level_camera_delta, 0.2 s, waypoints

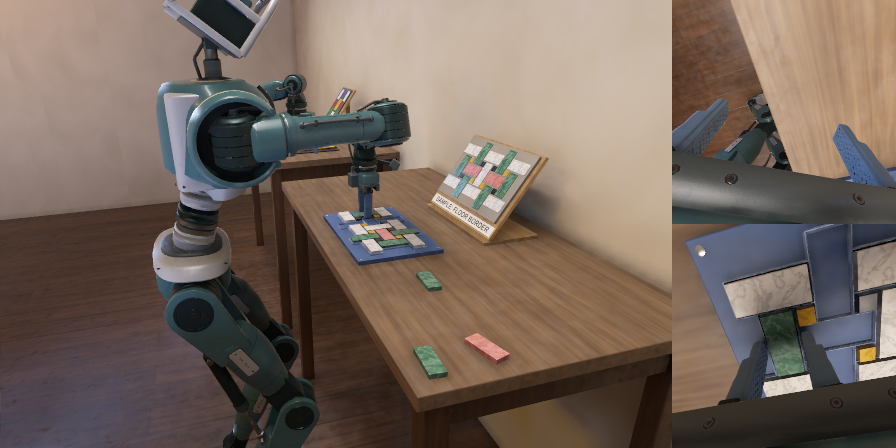R 71 454 1276, 1 100 0, 27 0 -96, 37. L -132 333 1561, 0 100 0, 97 0 -24, 110. Base. Camera 485, -1 36 93, 100 3 0

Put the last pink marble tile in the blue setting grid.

R501489498500499500504 L500500500 B500500500
